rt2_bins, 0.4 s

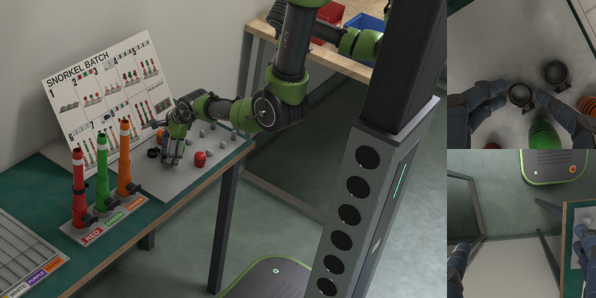R 334 -260 947, 0 0 -100, 0 100 0, 126, tips 0 -75 146, 12 74 147, -12 74 147. L 446 155 785, 10 21 -97, 83 -56 -4, 36, tips 0 27 145, 12 -26 146, -12 -26 146. Base. Camera -468 1309 1984, 42 -67 -62, -80 -60 10

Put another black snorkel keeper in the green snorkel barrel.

0 128 128 128 128 128 128 0 128 128 128 128 128 128 128 128 128 128 128 130 128 128 128 203 128 123 128 128 132 128 128 133 128 128 128 128
